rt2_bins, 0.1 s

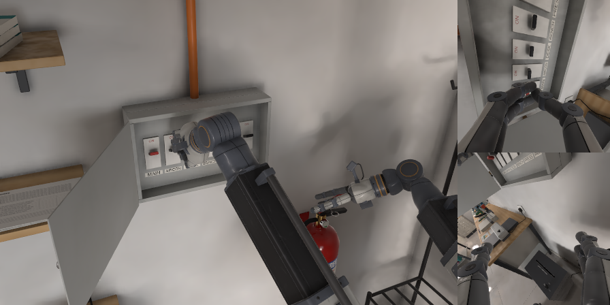R 647 -44 1176, 45 78 -44, 68 -62 -40, 126, tips 0 -75 146, 12 74 147, -12 74 147. L 751 304 1363, 83 8 -55, -55 -6 -83, 0, tips 0 4 144, 12 -4 146, -12 -5 146. Camera -118 548 1833, 81 -35 -47, -39 -92 0

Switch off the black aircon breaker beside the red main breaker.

0 128 128 128 128 128 128 0 128 128 128 128 128 128 128 128 128 129 128 128 128 128 128 255 128 128 128 128 128 128 128 128 128
